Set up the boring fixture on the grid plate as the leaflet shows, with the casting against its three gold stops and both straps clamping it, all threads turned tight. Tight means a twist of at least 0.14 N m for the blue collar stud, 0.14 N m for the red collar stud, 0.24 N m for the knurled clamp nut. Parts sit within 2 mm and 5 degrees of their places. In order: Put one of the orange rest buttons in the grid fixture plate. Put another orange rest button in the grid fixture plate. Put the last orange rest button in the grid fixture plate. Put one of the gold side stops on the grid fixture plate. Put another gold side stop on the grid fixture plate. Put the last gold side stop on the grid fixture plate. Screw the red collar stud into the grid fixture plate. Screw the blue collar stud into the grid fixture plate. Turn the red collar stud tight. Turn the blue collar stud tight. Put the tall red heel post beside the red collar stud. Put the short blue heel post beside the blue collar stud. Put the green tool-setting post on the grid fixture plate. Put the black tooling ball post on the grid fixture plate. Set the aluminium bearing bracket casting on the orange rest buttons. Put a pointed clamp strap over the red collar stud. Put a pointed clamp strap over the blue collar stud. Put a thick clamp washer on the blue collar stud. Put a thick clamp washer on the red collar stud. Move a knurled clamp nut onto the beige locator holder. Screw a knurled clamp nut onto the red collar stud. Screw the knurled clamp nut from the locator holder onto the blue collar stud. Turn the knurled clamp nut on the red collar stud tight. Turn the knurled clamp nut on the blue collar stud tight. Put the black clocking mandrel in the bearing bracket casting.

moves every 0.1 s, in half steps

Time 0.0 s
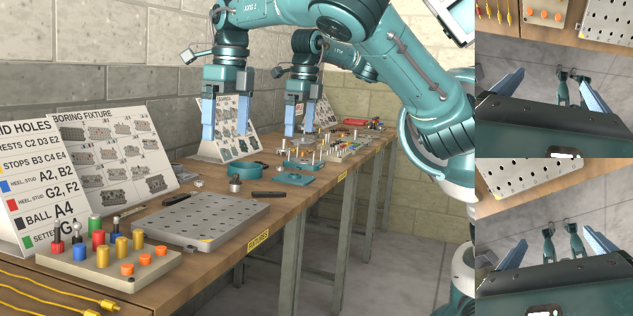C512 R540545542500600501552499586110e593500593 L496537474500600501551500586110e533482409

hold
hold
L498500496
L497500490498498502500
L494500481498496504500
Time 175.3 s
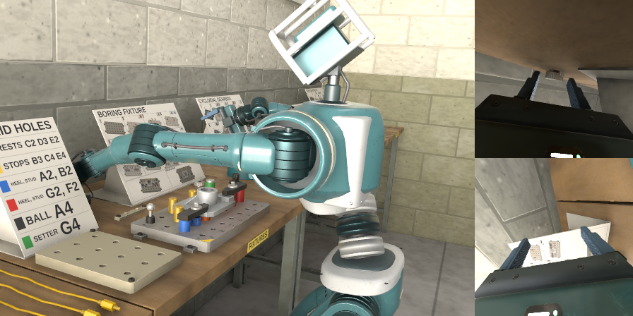C512 R478570685420550533544587477100e597551665 L361605557417553482522500402054e454552513

L482510496
L492506499
hold
hold
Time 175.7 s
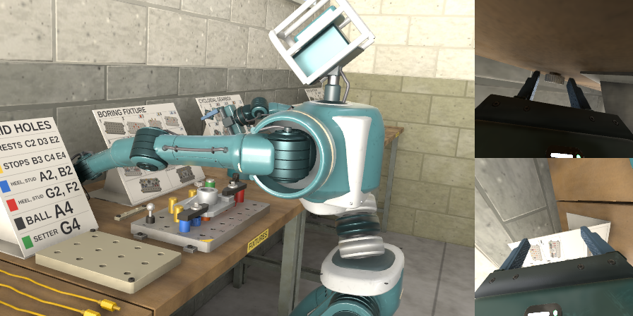C512 R478570685420550533544587478100e597551665 L359606557417553482522501402054e455554515

L500500500500500500472
L500500500
hold
hold
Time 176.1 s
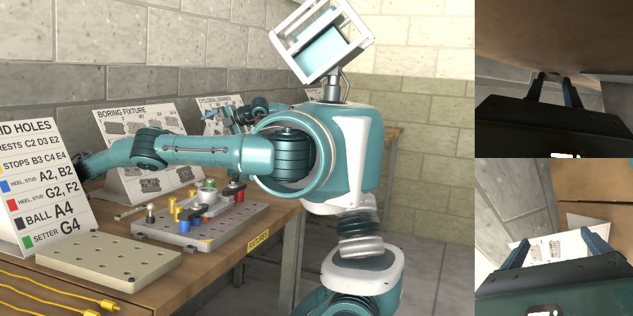C512 R478570685420550533544587478100e597551665 L359606557417553482522501402036e455554515

hold
hold
L506494501
L519486506
Re502500500 L539472510e492454481
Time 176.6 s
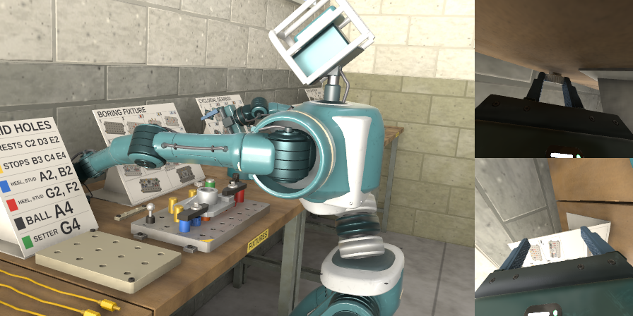C512 R478570685420550533544587478100e597551665 L362604558417553482521501402036e454552514

L559460516
L570450518
L576448520
L578446521
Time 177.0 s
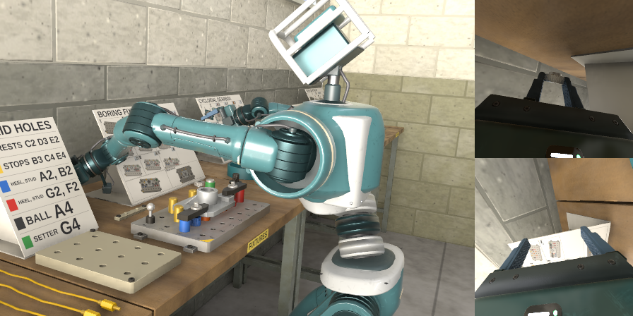C512 R478570685420550533544587478100e597551665 L377594561417553482521501402036e453540508

L580446519
L583446515
L587448510e509448489
L591458496500500500500e508450481
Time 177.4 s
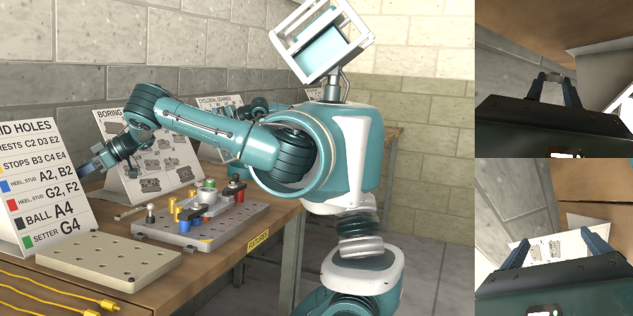C512 R478570685420550533544587477100e597551665 L395584564417553482521501402036e454529505

L597468478500502500500e507454471
L599482461500504500500
L597494444500508500500
L588502429500508498500
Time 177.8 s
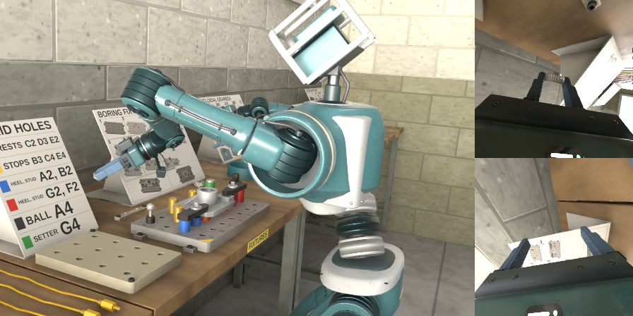C512 R478570685420550533544587477100e597551665 L415581555416553487516501401036e455521496

L574508414498508498500
L553510401498508500500
L526512390500508500500e512496389
R494504501 L504514386500508500500e518518369
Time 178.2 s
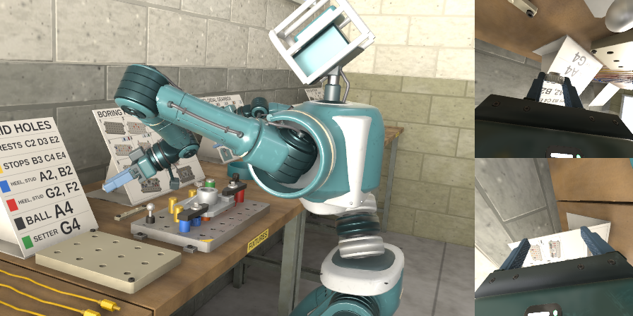C512 R478570685420550533544587478100e597551665 L424582537416553491511500401036e456520476

R481510506 L490516386500508498500e527554348
R467520510 L484518388500508500500e542582340
R454528515 L482522391500508500500e561594346
R448534516 L484532408498506502500e564590378
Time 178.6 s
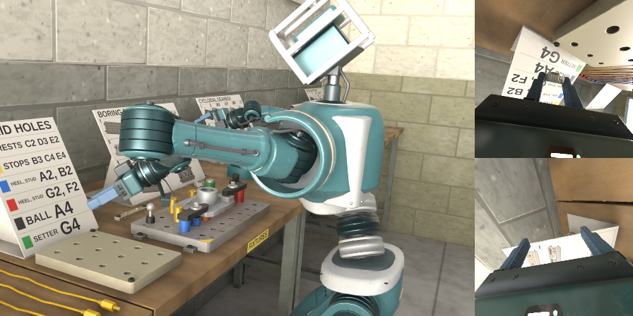C512 R471574688420550533545587478100e591553667 L421587511416554497504501400036e464534444

R444534518502500502500 L485546432e551572421
R450532517 L489552457e531542457
R460526514 L491546475500500500500e516526480
R475514509500500500500 L495530489
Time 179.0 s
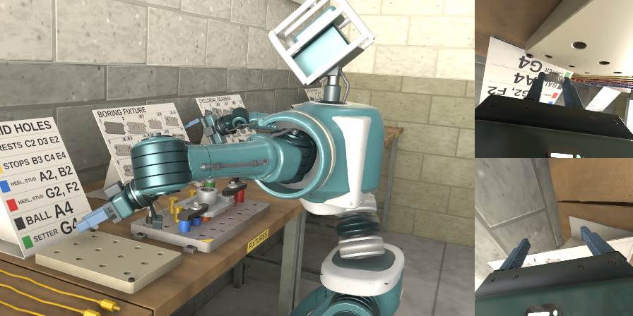C512 R461580691419549533544587478100e581557667 L418597503415553497503500400036e472545433

L498516496
hold
hold
hold
hold
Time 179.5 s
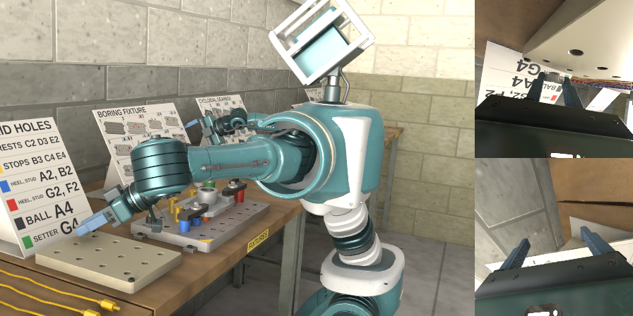C512 R460580691419549533544587478100e579557667 L418598503415553497503500400036e472546433

R497500494 L500508500
R494500485 L500518500
R488500479 L500518500
R487502474 L500510500500500500513
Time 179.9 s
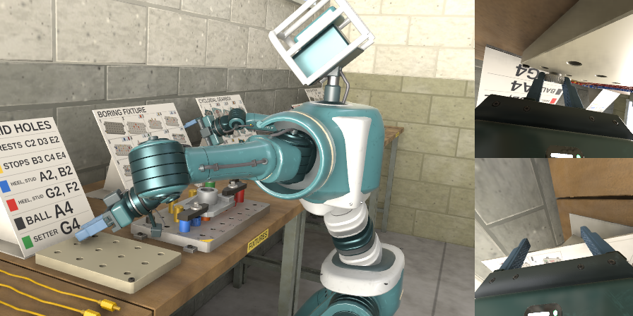C512 R459580689419549533544587478100e578558667 L418601503415553497503500400036e471546434

R484502466
R479502457 L500502500
R475500453 L500502500
R473500451
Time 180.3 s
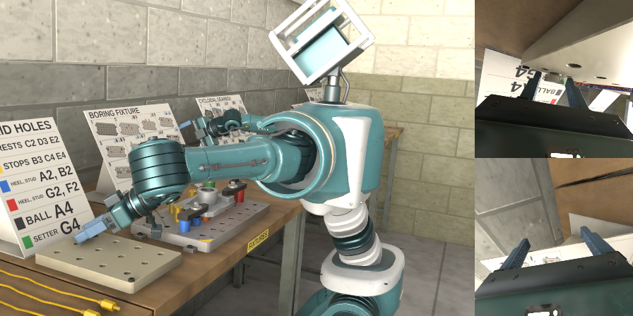C512 R454581680419549533544587478100e574559667 L418601503415553497503500400049e471546434

R473500449
R474500447 L502498500500500498500
R472500445500502500500 L508488499501496488500
R472500445e462500494 L512476497502490478500
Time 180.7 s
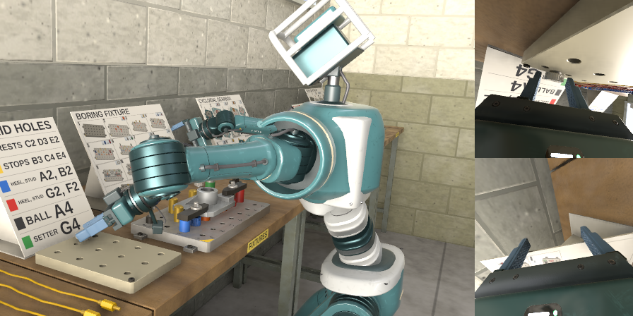C512 R449581669420549534544587478100e567561666 L419600503419558496505500400049e471546434

R474500445e461502492 L512472497503482470500
R474498447 L510476497504474464500
R474502447500500498500 L505488494509462457500
R473502449 L501496494513452453500
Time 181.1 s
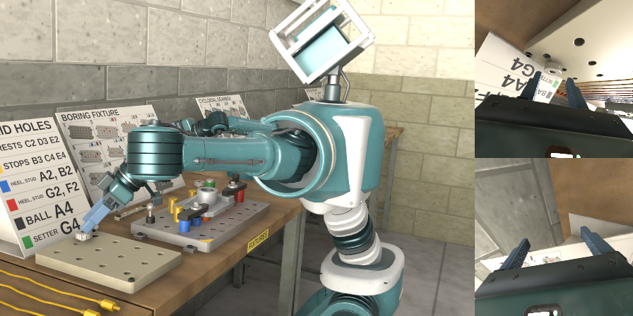C512 R443580658420549534544587478100e558562664 L421596502440578484527501404049e469541437

R477500455502500500500 L500498496517446452500
R486500466 L502498500521446452500
R505496489 L502498502527446455500
R525490507 L500498504531446459500
